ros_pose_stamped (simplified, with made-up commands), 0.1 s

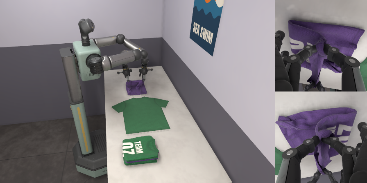R 447 107 910, 18 8 -98, 26 96 12, 0, tips 0 -11 143, 23 78 145, 0 7 145, -23 85 143. L 598 60 910, -2 13 -99, -25 -96 -12, 1, tips 0 12 144, 23 -77 145, 0 -7 145, -23 -78 145. Base. Camera -172 -1609 1939, 33 78 -54, 92 -40 -1
right_pose: {position: {x: 0.4468, y: 0.1070, z: 0.9103}, orientation: {x: 0.135, y: 0.986, z: 0.050, w: 0.087}}
right_gripper: {position: 0.0005}
right_thumb: {thumb_x: 0.0000, thumb_y: -0.0108, thumb_z: 0.1434}
right_index: {index_x: 0.0230, index_y: 0.0777, index_z: 0.1449}
right_middle: {middle_x: 0.0000, middle_y: 0.0074, middle_z: 0.1446}
right_ring: {ring_x: -0.0230, ring_y: 0.0850, ring_z: 0.1425}
left_pose: {position: {x: 0.5980, y: 0.0604, z: 0.9097}, orientation: {x: -0.990, y: 0.126, z: 0.017, w: 0.063}}
left_gripper: {position: 0.0010}
left_thumb: {thumb_x: 0.0000, thumb_y: 0.0115, thumb_z: 0.1443}
left_index: {index_x: 0.0230, index_y: -0.0772, index_z: 0.1449}
left_middle: {middle_x: 0.0000, middle_y: -0.0072, middle_z: 0.1454}
left_ring: {ring_x: -0.0230, ring_y: -0.0778, ring_z: 0.1454}
base: {forward: 0.0000, left: 0.0000, turn_left: 0.000}

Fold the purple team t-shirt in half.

right_pose: {position: {x: 0.4430, y: 0.0965, z: 0.8979}, orientation: {x: 0.135, y: 0.985, z: 0.055, w: 0.090}}
right_gripper: {position: 0.0000}
right_thumb: {thumb_x: 0.0000, thumb_y: -0.0052, thumb_z: 0.1413}
right_index: {index_x: 0.0230, index_y: 0.0773, index_z: 0.1451}
right_middle: {middle_x: 0.0000, middle_y: -0.0009, middle_z: 0.1406}
right_ring: {ring_x: -0.0230, ring_y: 0.0879, ring_z: 0.1404}
left_pose: {position: {x: 0.5950, y: 0.0496, z: 0.8978}, orientation: {x: -0.990, y: 0.125, z: 0.016, w: 0.068}}
left_gripper: {position: 0.0000}
left_thumb: {thumb_x: 0.0000, thumb_y: 0.0049, thumb_z: 0.1419}
left_index: {index_x: 0.0230, index_y: -0.0773, index_z: 0.1449}
left_middle: {middle_x: 0.0000, middle_y: 0.0030, middle_z: 0.1411}
left_ring: {ring_x: -0.0230, ring_y: -0.0777, ring_z: 0.1455}
base: {forward: 0.0000, left: 0.0001, turn_left: 0.000}
